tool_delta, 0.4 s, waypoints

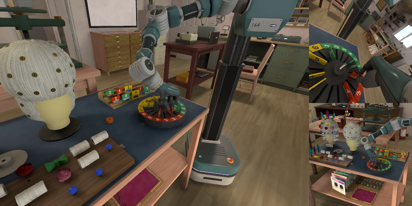R 80 339 552, 14 99 -3, 93 -12 34, 0, tips 15 41 124, 16 54 126, 6 45 63, -10 43 56, -22 42 51. Base. Camera 414, 2 50 87, 100 -4 0

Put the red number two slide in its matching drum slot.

R498499510502507501500t501510497i502489496m500499501r500500500l501500500 B500500500
